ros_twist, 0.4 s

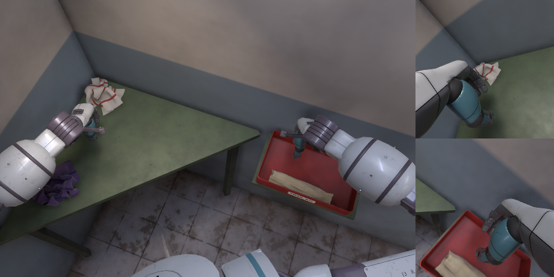R 458 -562 155, -17 14 -98, 78 -59 -22, 43, tips 22 26 153, 30 89 154, 6 90 154. L 814 74 132, 0 0 -100, -97 25 0, 49, tips 22 -23 153, 30 -93 154, 5 -93 154. Base. Camera 111 -87 1286, 40 -16 -90, -38 -92 0

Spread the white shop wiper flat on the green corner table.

right_twist: {linear: {x: 0.066, y: 0.171, z: 0.009}, angular: {x: -0.11, y: -0.05, z: 0.29}}
right_gripper: {position: 0.034}
right_thumb: {thumb_x: 0.000, thumb_y: 0.000, thumb_z: 0.000}
right_index: {index_x: 0.000, index_y: -0.005, index_z: -0.001}
right_middle: {middle_x: 0.000, middle_y: -0.002, middle_z: -0.001}
left_twist: {linear: {x: 0.000, y: 0.018, z: -0.005}, angular: {x: 0.01, y: 0.02, z: -0.02}}
left_gripper: {position: 0.047}
left_thumb: {thumb_x: 0.000, thumb_y: -0.004, thumb_z: 0.000}
left_index: {index_x: -0.001, index_y: 0.003, index_z: 0.000}
left_middle: {middle_x: 0.002, middle_y: -0.001, middle_z: 0.000}
cmd_vel: {linear: {x: 0.000, y: 0.000}, angular: {z: 0.000}}
